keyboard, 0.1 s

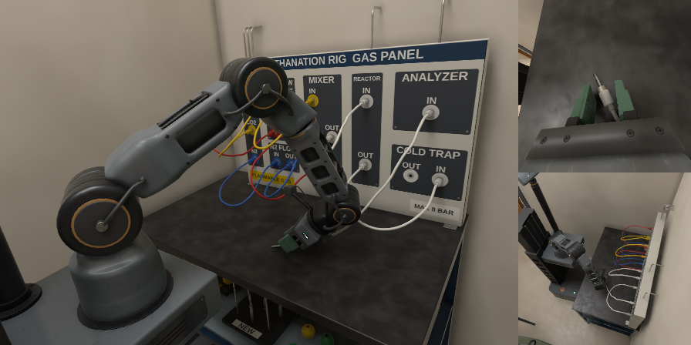R 32 462 717, -66 66 35, 46 -1 89, 32. Base. Camera 485, -3 35 94, 100 10 0

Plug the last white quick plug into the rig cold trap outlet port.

> x32
